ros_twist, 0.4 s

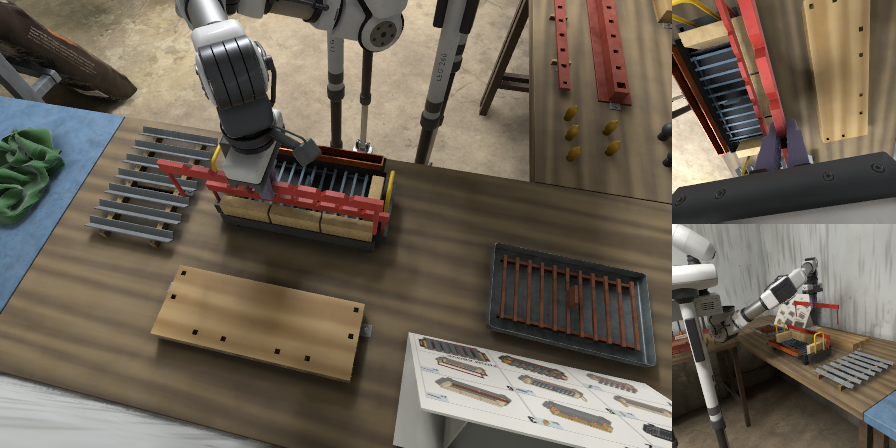R 745 14 250, 1 0 -100, 98 19 1, 9. Base. Camera 1013 267 770, -42 -22 -88, -41 91 -3

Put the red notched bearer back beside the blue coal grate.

twist: {linear: {x: -0.203, y: -0.026, z: 0.005}, angular: {x: 0.00, y: 0.00, z: 0.00}}
gripper: {position: 0.000}
cmd_vel: {linear: {x: 0.000, y: 0.000}, angular: {z: 0.000}}
